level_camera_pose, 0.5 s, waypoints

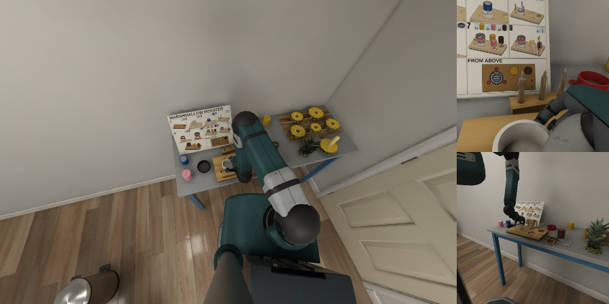R -4 945 431, -56 81 17, 29 0 96, 45, tips 15 5 125, 15 85 125, 7 45 63. Base. Camera 1871, 0 87 48, 100 0 0
R499736358444581517529500596045t500500500i500500500m500500500 B500500500

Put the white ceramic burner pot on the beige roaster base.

R499740358445582517529500596030t501521499i502480498m500500501
